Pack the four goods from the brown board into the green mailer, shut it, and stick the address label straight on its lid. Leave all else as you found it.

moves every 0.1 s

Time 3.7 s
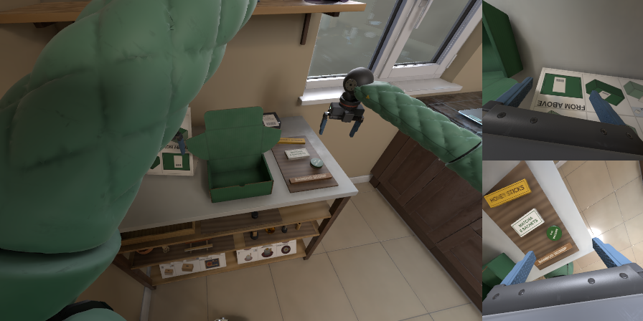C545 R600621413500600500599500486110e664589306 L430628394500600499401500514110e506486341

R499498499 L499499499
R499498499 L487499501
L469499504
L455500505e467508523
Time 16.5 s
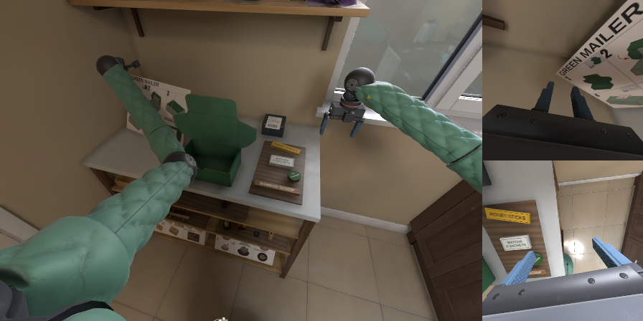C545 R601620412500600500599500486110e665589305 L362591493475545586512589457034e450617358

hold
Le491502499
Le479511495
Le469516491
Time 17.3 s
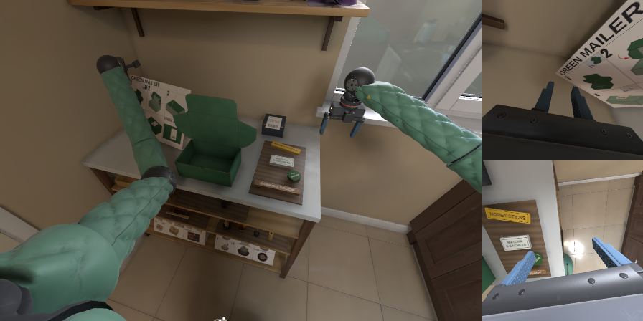C545 R601620412500600500599500486110e665589305 L362591493475545586512589457034e432627351

Le462507490
Le461504490
Le461501490
Le464499491
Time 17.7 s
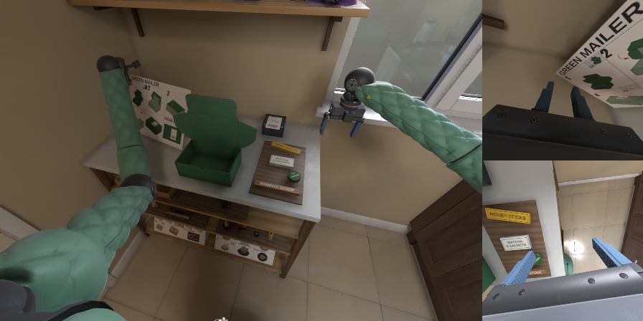C545 R601620412500600500599500486110e665589305 L362591493475545586512589457034e415631345

Le477497495
hold
hold
hold
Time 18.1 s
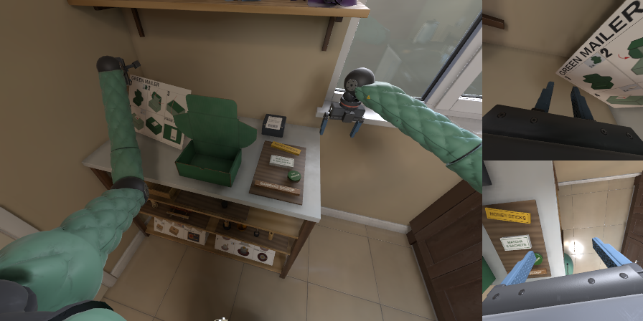C545 R601620412500600500599500486110e665589305 L362591494475545586512589457034e409631343

Re496498506
Re499489506
Re501483506
Re501480507
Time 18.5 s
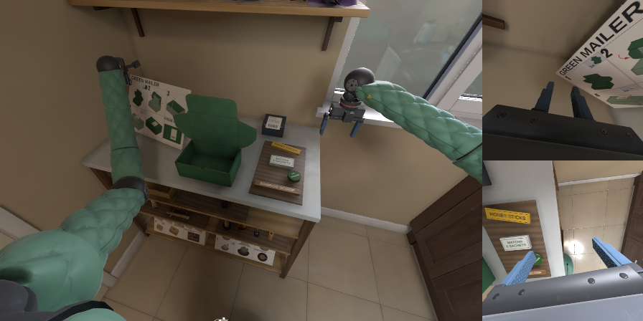C545 R601620412500600500599500486110e667584305 L362591493475545586512589457034e409631343

Re500479508
Re500482506
R500498499500500501460e499482507
R491497496499502504460e497490507 L502496497499502503500
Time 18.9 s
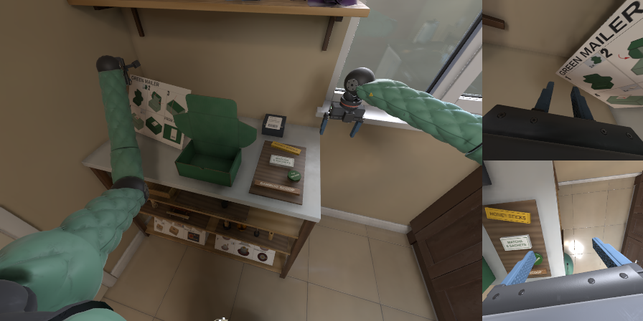C545 R601620412499600500599501486110e669574305 L362591493475545586512589457034e409631343

R478494492497504510460 L503492496498505507500
R462493486494506517460 L504489494497508510500
R448490482492509523467 L505487493496510513500
R442484479490511526500 L508487492495512516500
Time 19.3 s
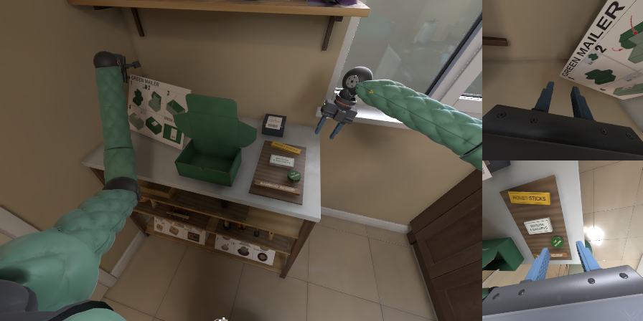C545 R582617406471595492593525473052e668578305 L365586491478546586490587452034e403631342

R445479479488511526500 L509487491495513517500
R449475479486511525500 L511488490495513517500
R450472479485511525500 L512490490494514518500
R455468481484511524500e490519504 L513493491494514518500
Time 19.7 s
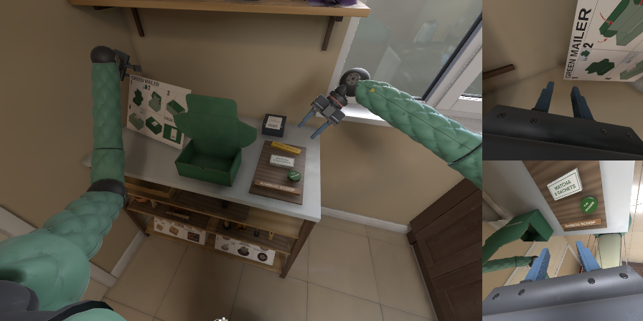C545 R560606397437576481573548451052e666586305 L370583488483548586458575450034e394629338

R458464482481511523500 L514494490494514518500
R464461485480511521500 L515497490493514517500
R465460486479511521500 L515498490493515517500
R470459489478511520500 L515499489493515516500
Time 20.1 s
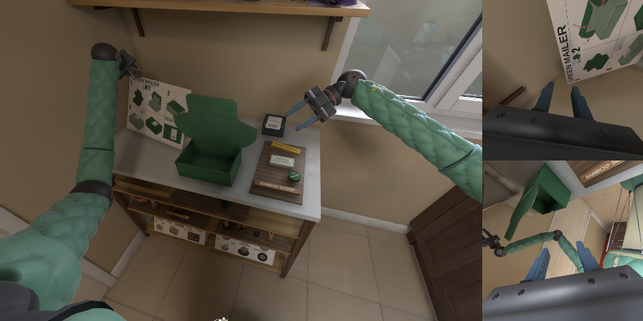C545 R544590391415546475547548426052e664593305 L376582484488553584430555455034e385627335

R474459493477510519500 L516500489493515516500
R477459497477510519500e489516504 L517501489493515516500e484488497
R479460501477511518500 L516503489493515516500
R482460506476512517500 L516505488493516516500
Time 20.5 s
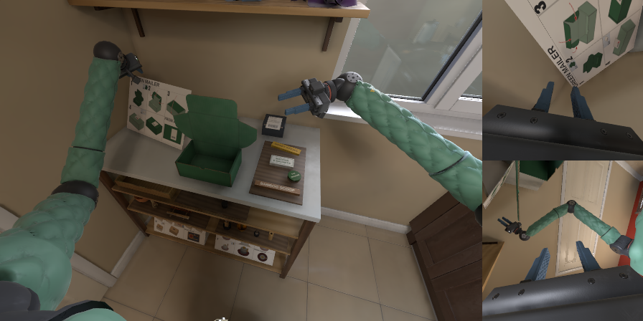C545 R534573391403514479524527407052e661599305 L383585480492559580410531468034e376623332

R484463510476512516500 L517506487493516515500
R487467517477514516500 L516506487492516515500
R488472524478516515500 L515507487492516515500
R491480533481519512500 L515507487492516514500
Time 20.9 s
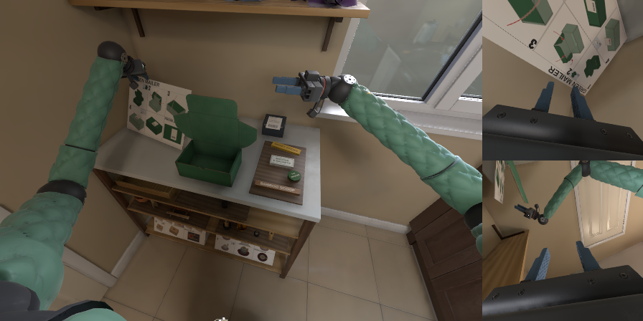C545 R528560401401489500500496400052e658604306 L390589475496567574401507489034e369619330

R493487543484524510500e494501507 L515508487492517514500
R498496550490528506500e497493508 L514508486492517514500
R504504554496530502500e498487510 L513509486492517514500
R510508556501531498500e501477512 L513509485492518513500
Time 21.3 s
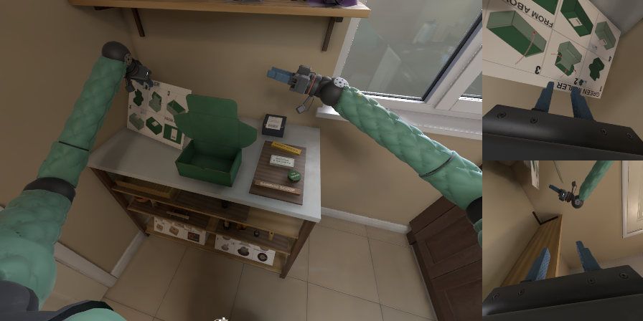C545 R527560423410484541462483409052e658600308 L395593470499575566402485516034e364615328

R516510555503531496500e503465515 L512510485492518512500
R522509553504531495500 L511508485492518512500
R528508552504531495500e501444520 L511508485491518512500
R533509550501531498500 L509508485491518511500
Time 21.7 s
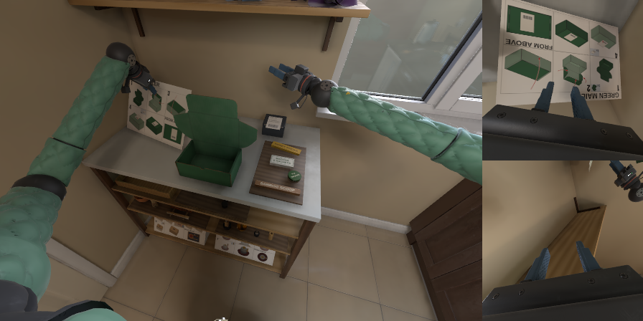C545 R537565447436486576425490435052e661580314 L400598464501583555415472544034e360611327

R539512550497532501500 L509508484491519511500
R540516544492529505500 L508508484492519510500
R540520538489526510500 L506507484492519510500
R539526532486524514500 L506505484491519510500
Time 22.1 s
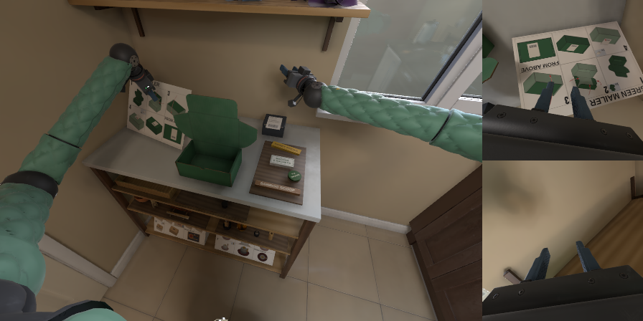C545 R553573466472492596408475471052e657567321 L403602457502590544436467570034e357606327

R535529526484522516500 L506504484491519509500
R532531519484520518500 L504504484491520508500
R527534513483519519500 L502504483490520507500
R523536507483518519500 L502502484491520506500
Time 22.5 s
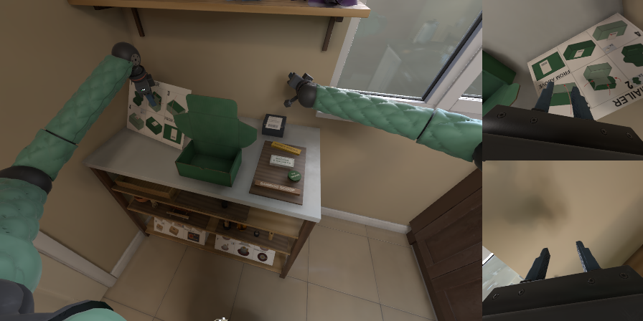C545 R566588474500513599415447507052e652569325 L404605451502595530464473589034e355602327

R519537503483517519500 L502501484491520506500
R517539501483517520500e482512512 L501500483490520506500
R515537498483516520500e482512512 L500499484490520505500e501487508
R511539493483516519500e482514511 L498498483491521504500e495479506
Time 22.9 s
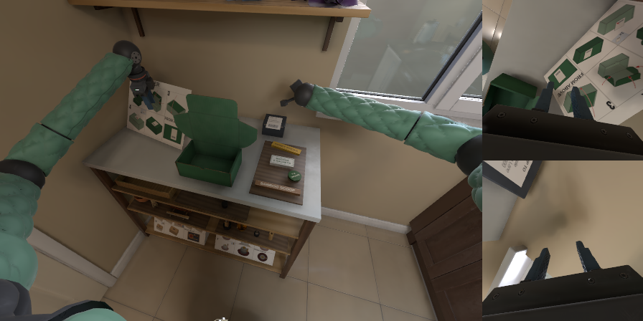C545 R572606474515541590440432541052e648573328 L404606444501599515496485599034e353597328

R507538489483516519500 L497496483491521503500e491472504
R504535486483517519500 L499495484491519502500e494472506
R502537483482517519500 L504496485492516502500e499477508
R499534482482517517500 L512497489494511501500e504484510
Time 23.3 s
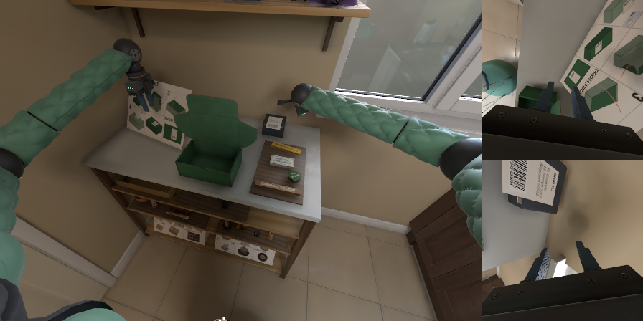C545 R574622468521568571474434571052e643579330 L405605438500600503523497597034e348585328

R497531479482517516500 L521497493497507500500e508487513
R493530475482517516500 L527498495499503500500e513494516
R491527473481518516500 L532498496e518502518
R489524472481518515500 L533497496500500500500e520504519
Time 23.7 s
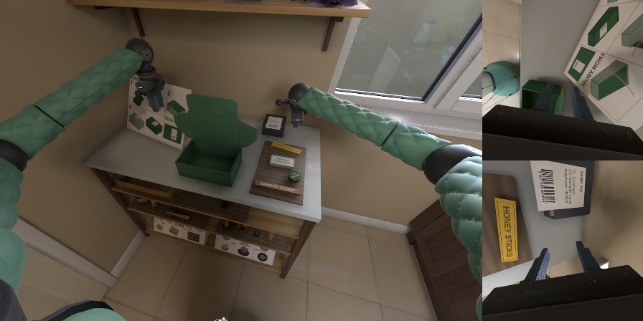C545 R570636458517589543509455589052e638586331 L417605436500600501527499596034e350581331

R486520470480518514500 L534498497e517496518
R484518467479518514500 L532498497e516492518
R483513467479517513500e480512508 L529497497
R484509470482515510500e482507509 L526498497
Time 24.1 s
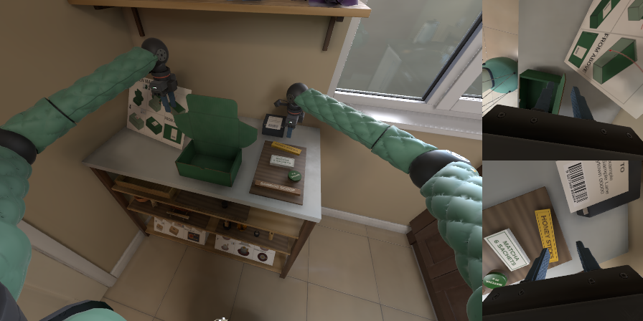C545 R563643444505599511540488591052e633591333 L430605436500600501527499596034e354578336

R487506477486511508500e484506508 L521499497
R493503487491506505500 L512498498
R498500495
R501498498500501500500 L501498498
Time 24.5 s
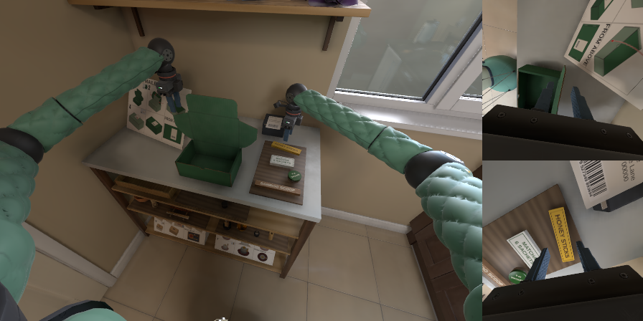C545 R560645439500600500547500588052e631593333 L434605435500600501527499596034e356579338

hold
hold
hold
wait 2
L503497498
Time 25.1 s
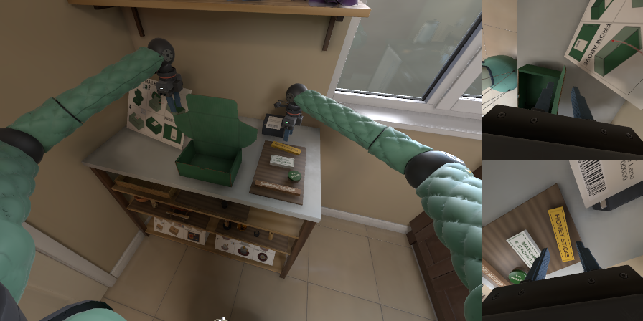C545 R560645439500600500548500588052e631593333 L434605435500600501527499596034e357579338

R501497498 L504496498
L504497498
hold
L501498499
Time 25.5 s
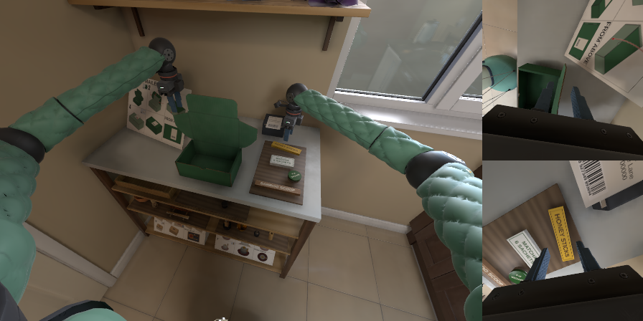C545 R560644439500600500548500588052e631593333 L435604435500600501527499596034e357579339

hold
R501499499
R501504499
R502510498
R502518498
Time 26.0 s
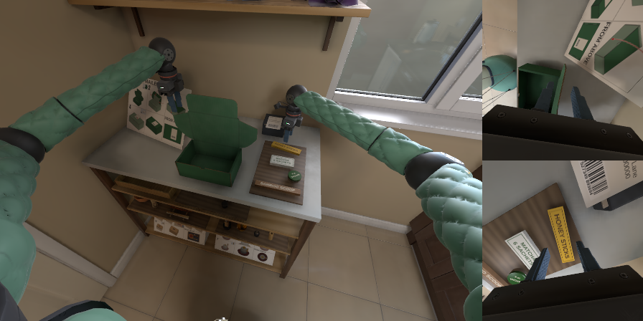C545 R560647439500600500548500588052e631594333 L435604435500600501527499596034e357579339

R502523499
R502525499
R502523499500501500500
R501521498
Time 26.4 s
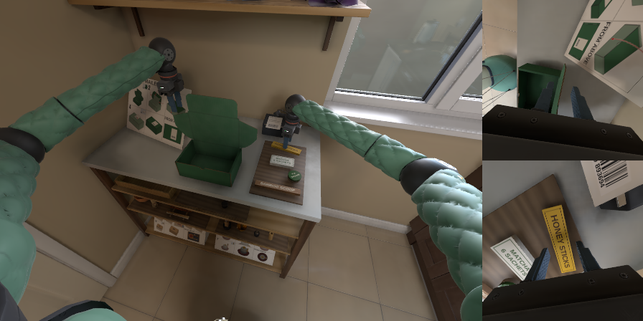C545 R561658439500600500548500588052e630599332 L435604435500600501527499596034e357579339

R501518498
R501510499
R501502499
hold
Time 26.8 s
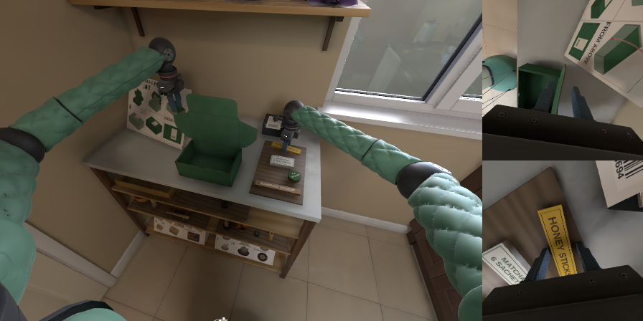C545 R561663439500600500548500587052e629601331 L435604435500600501527499596034e357579339

hold
R501498499500500500495
hold
R500498498500500500495
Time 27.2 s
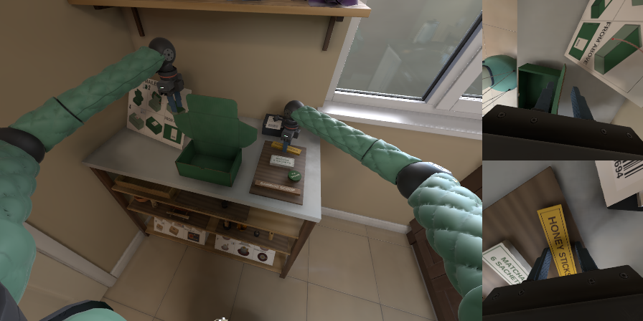C545 R561663439501600500548500587043e629601331 L435604435500600501527499596034e357579339

R500499498500500500495
R501499499500500500495
R501498499500500501495
R501498499500500501495
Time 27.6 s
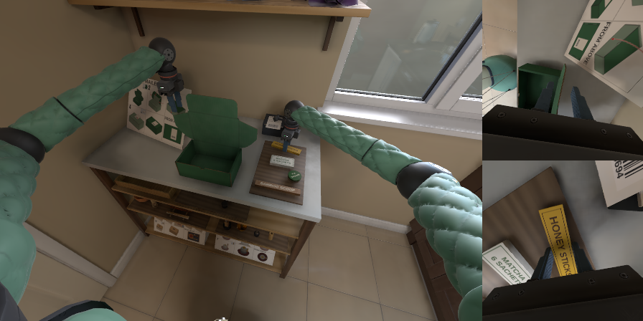C545 R561663439500600500548500587036e629601331 L435604435500600501527499596034e357579339

R501499499500500500495
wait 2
R500497498500500500495
R501488498
R500476498
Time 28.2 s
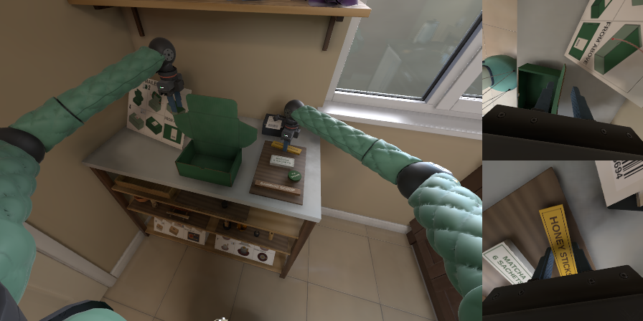C545 R561661439500600500548500588035e629600331 L435604435500600500527500596034e357579339

R497463492501499500500e501485506
R492455482501498500500
R486463469500496500500
R480476457499494500500
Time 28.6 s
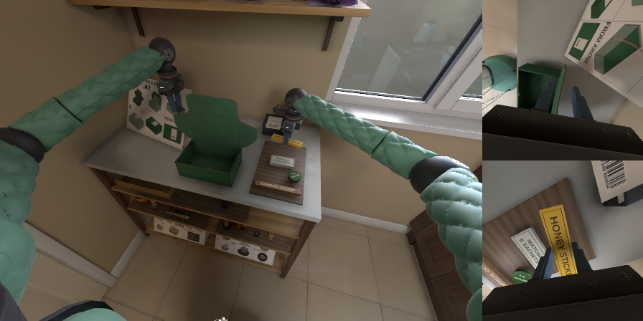C545 R557645432501600501545499589035e635595330 L435604435500600501527499596034e357579339

R477486451499494500500
R476489449499494501500
R475491450499494501500e505505494
R476491450499493500500e503503496
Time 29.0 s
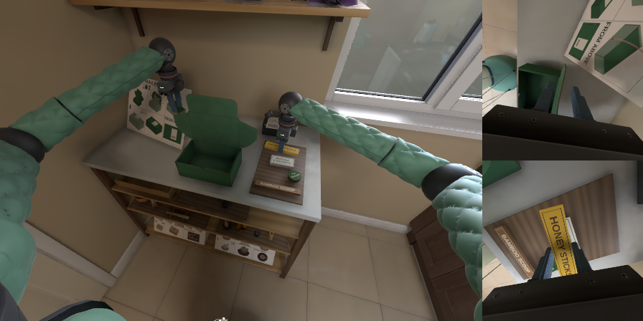C545 R547641411500600501537499593035e641597325 L435604435500600501527499596034e357579339

R473491452499493500500e499504499
R467492454499493500500
R459493466499495500500
R451494480499496501500
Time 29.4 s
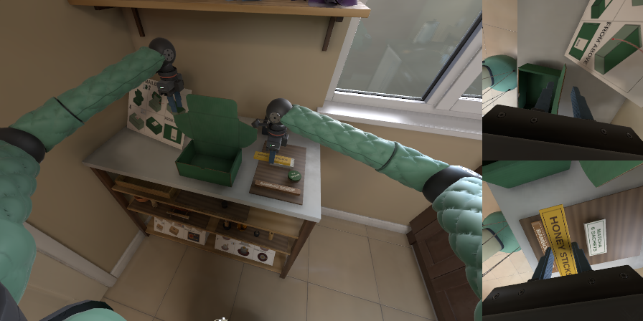C545 R532637393501600500528499596035e639598326 L435604436500600501527499596034e357579339

R447496495
R446497506
R448498512
R448499514
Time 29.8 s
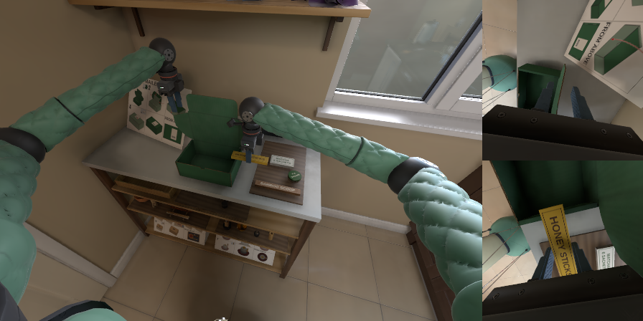C545 R510637394500600499526501596035e620600336 L435605436500600500527500596034e358579339

R447499514
R447498514
R447498515e445494520
R449499515
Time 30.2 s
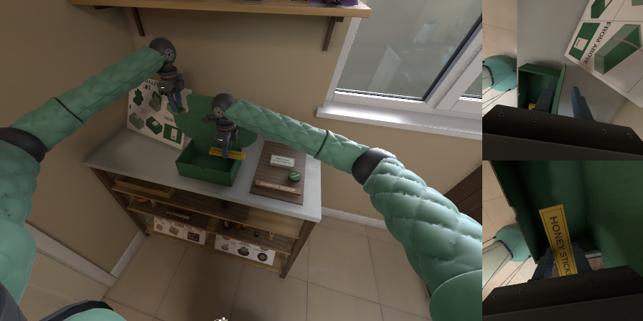C545 R486637401500600499526501596035e598599345 L435604435500600501527499596034e358579339

R455507513
R463519510
R480532506
R495540501
